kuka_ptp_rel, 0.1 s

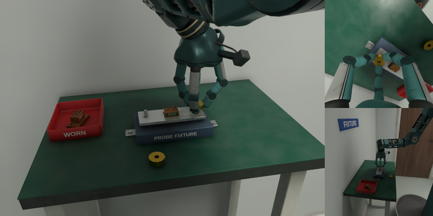R joints -49 19 70 -39 -97 -79, 388 254 58, 1 1 -100, -59 80 0, 22, tips 0 -19 151, 17 10 151, -17 10 151. Torso joints 803. Base. Camera -102 129 326, 81 34 -48, 37 -93 -4

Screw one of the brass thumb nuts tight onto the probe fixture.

PTP_REL {A1 0.89, A2 1.69, A3 -2.52, A4 2.56, A5 -3.31, A6 6.50}
GRIP(9.4)
SET_thumb({thumb_x 0.0, thumb_y -6.2, thumb_z 2.1})
SET_index({index_x 9.0, index_y 4.0, index_z 3.0})
SET_middle({middle_x -9.0, middle_y 5.0, middle_z 3.0})
